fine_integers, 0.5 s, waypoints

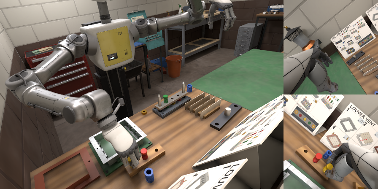R 735 -317 63, 0 0 -100, 100 9 0, 16, tips 15 32 134, 25 64 135, 7 65 135, -11 44 70. L 615 334 363, 0 0 -100, -100 0 0, 66, tips 12 -10 134, 25 -92 136, 6 -92 136, -11 -44 71. Base. Camera 1066 -433 534, -73 44 -53, 58 80 -13
73505,-31728,6316,-21140,-23218,2,1647,1549,3185,13405,2543,6414,13530,656,6489,13508,-1063,4353,7015,61503,33401,36320,22205,-22203,-24,6562,1190,-993,13415,2540,-9184,13550,641,-9165,13572,-1070,-4369,7118,0,0,0

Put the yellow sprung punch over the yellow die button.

73080,-30792,10485,-21138,-23218,-3,72,1718,5339,12727,2384,5426,13169,591,5465,13126,-1062,4340,6427,61478,33387,36341,22210,-22209,-11,6562,1168,-970,13412,2514,-9169,13553,638,-9185,13575,-1071,-4389,7102,0,-3,-2
